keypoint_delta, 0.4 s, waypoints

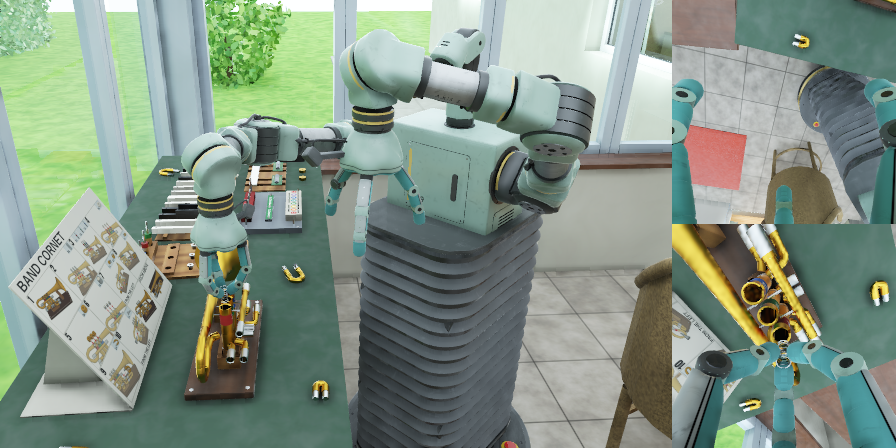R -200 544 888, 0 100 0, 55 0 -84, 9, tips 0 -13 146, 10 6 146, -11 6 146. L 53 374 799, 0 100 0, -73 0 69, 142, tips 0 82 147, 71 -41 147, -71 -41 147. Base. Camera 735, 0 43 90, 100 0 0

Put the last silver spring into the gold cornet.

R499500503505501492496501506t500508496i490495495m509494495 L500500500499500500500500500 B500500500
